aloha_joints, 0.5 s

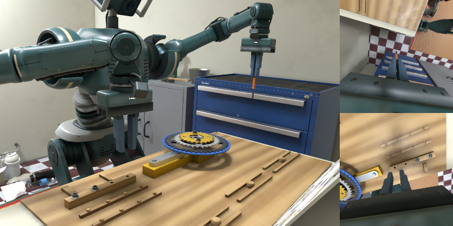R joints 83 60 -73 114 -89 101 61, 413 -261 105, 1 1 -100, -13 -99 -1, 19. L joints 144 62 -126 102 115 -98 125, 408 346 233, 0 0 -100, -100 -3 0, 4. Torso joints 323. Base. Camera 875 -647 321, -64 73 -23, 75 67 4
[2.514, 1.086, -2.207, 1.780, 2.009, -1.717, 2.187, 0.04, 1.451, 1.044, -1.274, 1.989, -1.549, 1.763, 1.066, 0.17, 0.323, 0.000, 0.000, 0.000]

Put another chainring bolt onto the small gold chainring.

[2.514, 1.086, -2.207, 1.780, 2.008, -1.716, 2.187, 0.00, 1.368, 1.258, -1.332, 1.977, -1.613, 1.631, 0.058, 0.17, 0.323, 0.000, 0.000, 0.000]
